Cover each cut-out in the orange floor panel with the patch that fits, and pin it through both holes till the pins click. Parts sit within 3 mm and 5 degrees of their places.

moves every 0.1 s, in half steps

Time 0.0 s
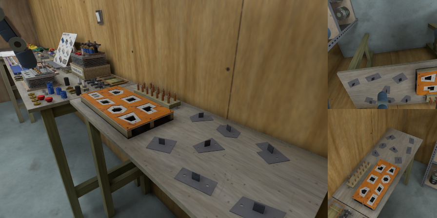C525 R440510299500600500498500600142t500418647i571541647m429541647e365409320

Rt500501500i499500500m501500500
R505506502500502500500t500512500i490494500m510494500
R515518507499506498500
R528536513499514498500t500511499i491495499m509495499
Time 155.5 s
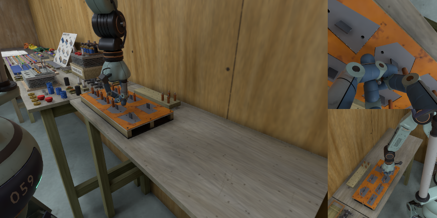C525 R460566401500600500422500562025t500514632i475507627m500479634e446425364

R500520500t500503501i502480499m524507490
R500518500t500505500i500479497m526506487
R500518500t500506499i499479495m527506486
Rt500507496i498479491m527506484
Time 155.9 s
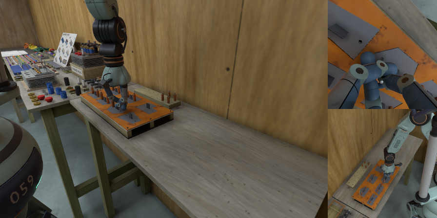C525 R460569401500600500422500562028t500515636i473505629m503477634e447427367

Rt500510492i497478488m527505482
R501504502t500511490m527505481
Rt500510491i499479490m527505482
Rt500508494m523508487
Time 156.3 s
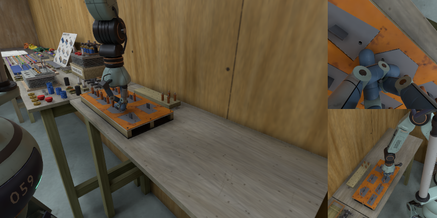C525 R460569401500600500422500562035t500518633i469502625m508474630e448427367

Rt500478513i534500521m489528517
R501500502
R501498502t500509492i499479490m526507483
R500500500t500488507i523494512m500523508
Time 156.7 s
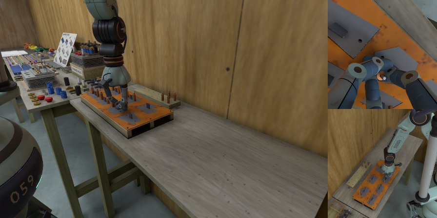C525 R460569401500600501422500562015t500508640i482508637m495482641e447427367

Rt500488506i522494510m502520505
hold
Rt500523482i480473470m541496465
R500502500t500525481i478472469
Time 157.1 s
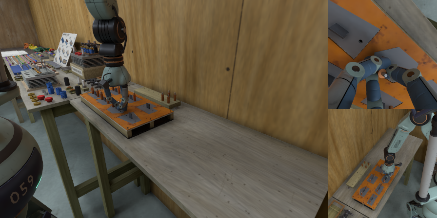C525 R460569401500600501422500562014t500509641i483508638m495484641e447427367

R500496500m541496466
R500486500t500513489i490476482m533501475
R501476502i497479490m523507486
R500474500t500478513i533499520m489527517
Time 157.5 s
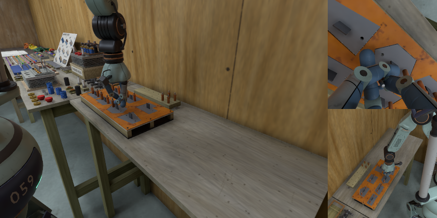C525 R460566401500600500422500562033t500519634i472504629m507475631e446426365

R500478500t500477513i532498518
R500484500t500508492i495477485m527506481
Rt500487506i520495508m499521507
hold
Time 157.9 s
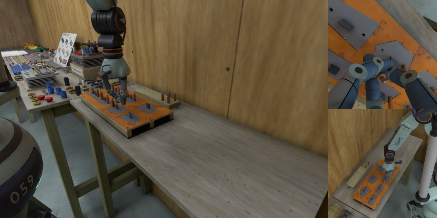C525 R460563401500600500422500562012t500508641i485508640m496483642e445423363

R500500500
Rt500521483i479472469m540497466
R500498500t500524484i472472469m542493468
R501490504t500520488i476474476m537495476
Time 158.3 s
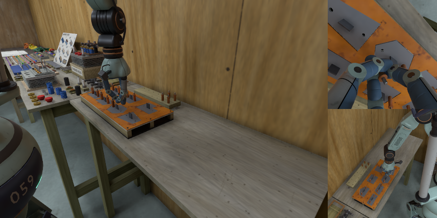C525 R460562401500600500422500562015t500510640i483510639m497484641e445423363

R503478507500502500500t500488506i517491506m501517505
R504468511499510503500t500484507
R506464515500518504500t500487507i521493510
R512470527500528506500t500490504i518493507
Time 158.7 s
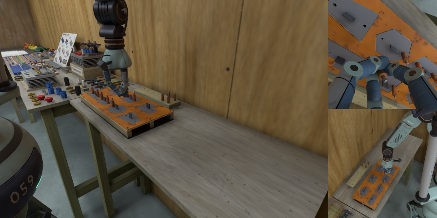C525 R461555404498600500428498570003t500502644i495510645m491488645e443421360

R517482540499538509500t500519488i482474479m535499478
R524492553500544511500t500521486i475474474m538495475
R530496562500550511500t500522485i474473472m538493473
R531498565502556512500t500519484i477471470m533497473
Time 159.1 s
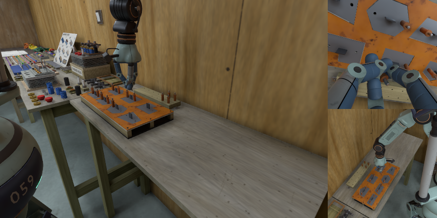C525 R466554414491600501452495588011t500508642i486511642m499484641e446424364

R532500567504558511500t500488505i517491505m497518506
R532500569507560512500t500515485i485471472m530500474
R535498570509560512500t500515486i486471474m530501475
R536498568510558509500t500515487
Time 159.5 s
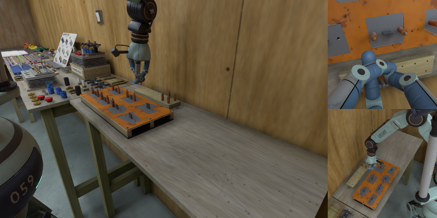C525 R473553430485598511496489599024t500514637i478507634m505478634e451431369

R533502565510556509500t500482509i526495512m492524512
R528512558509552507500t500511490i494476484m525505482
R525526550510548505500
R523536545510542505500t500483508i525496512m493525512
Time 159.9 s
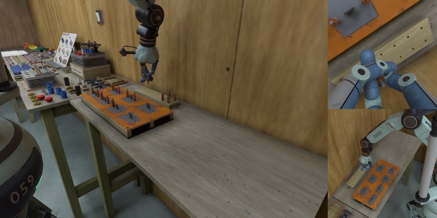C525 R480557444486596524539483591027t500514638i475505632m506476633e454437374

R520538537508534503500t500513488i493476483m526506482
R514538527507524502500i491476482m528505480
R509536518504514500500t500484508i525496513m493525512
R505534509502506499500t500507494i499480493m520509491
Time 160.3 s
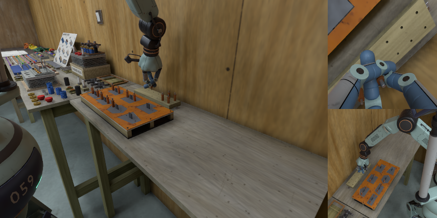C525 R483565450489595529553481583021t500511639i479506635m502477636e457444378

R503530501t500507494i500481493m520510491
R500516500t500485507i524496511m494525511
Rt500508494i498481492m520510491
Rt500510493i496480490m521509490
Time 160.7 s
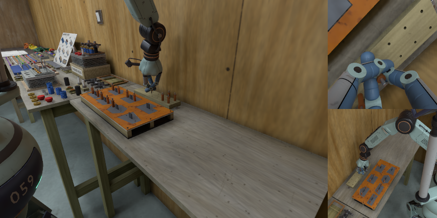C525 R483568450489595530553480583020t500511640i480506636m502477636e458446379

R499500498t500486507i522496510m495524510
Rt500510491i494478487m523508487
R499502503505500496500t500486506i523495510m494524510
R498504505511500494500t500489506i520494509m497523509
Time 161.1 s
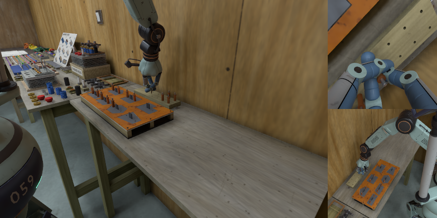C525 R483569450491594532552477582016t500508641i483507638m500479638e458446379

R497504503512500491500t500486507i522495510m495524510
R499506503512500491500i519494508
R501506502509500495500t500522484i480472474m537498473
R500508500503500497500t500523484i473473471m539494472
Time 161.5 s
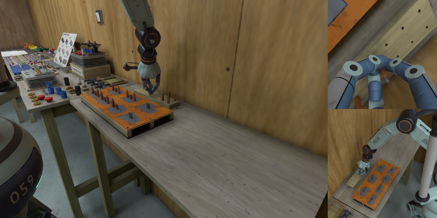C525 R483570451495592538551469580001t500502644i497510646m491489645e458445378

Rt500520487i476474475m536495476
Ri484474479m529500481
Rt500486506i520492507m498519507
Rt500486506
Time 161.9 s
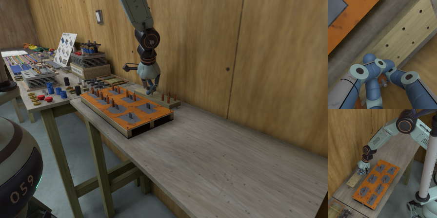C525 R483570451496592538551469580017t500511640i483510639m498482641e458445379

R500500500502500499500
R502500499503500497500
R501502497502500493500t500512494i489478488m528503487
R499504498t500517490i479477481m534496480
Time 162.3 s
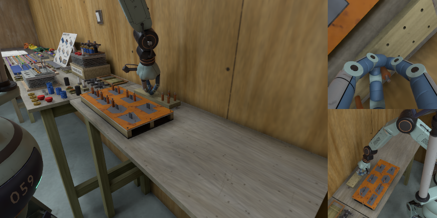C525 R483571451499592540550466580000t500500646i498511647m492491646e457445379

R499508498t500521487i474475476m536492476
R499510498m532495478
R500510500
Rt500519485i478471473m532495475
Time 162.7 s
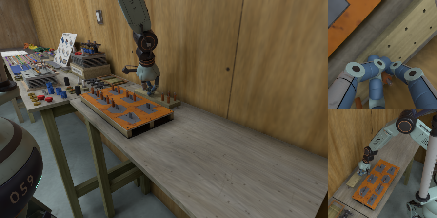C525 R483572451499592540550466580005t500505644i493513645m497488644e457445379

Rt500521483i475469469m534494472
Rt500523480i473467464m536493467
Rt500522481i476467465m536494467
Rt500518485i483468471m533496471
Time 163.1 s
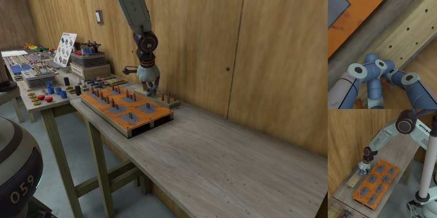C525 R483572450499592540550466580018t500512639i481513639m499484641e458446379

Rt500511491i490471481m528500480
Rt500503496i498475490m522504488
Rt500498500i504479497m516508495
Rt500493503i512483503m509512501
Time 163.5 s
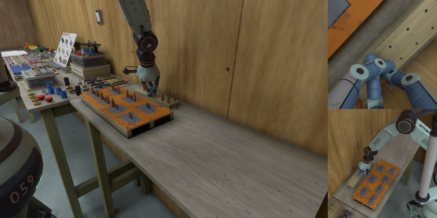C525 R483572450499592540550466580017t500511640i482513639m497484643e458446379

Rt500491504i514485505m506514503
hold
hold
Ri513488504
